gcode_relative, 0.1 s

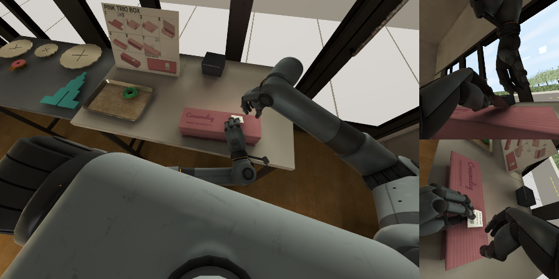R 510 -35 125, -6 -31 -95, 50 82 -30, 32, tips 17 22 124, 26 70 125, 6 71 125, -15 71 121. L 458 16 100, 89 19 -42, -26 -54 -80, 0, tips 17 -44 123, 24 -55 125, 6 -54 123, -13 -50 121. Base. Head 19 64. Camera 109 19 613, 41 14 -90, 32 -95 0

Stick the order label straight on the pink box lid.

T1 G91 G1 X-6.2 Y9.6 Z-3.8 A0.0 B0.0 C0.0 S31.6
T2 G91 G1 X-1.2 Y0.2 Z-4.9 A-0.1 B0.7 C-0.2 S0.0
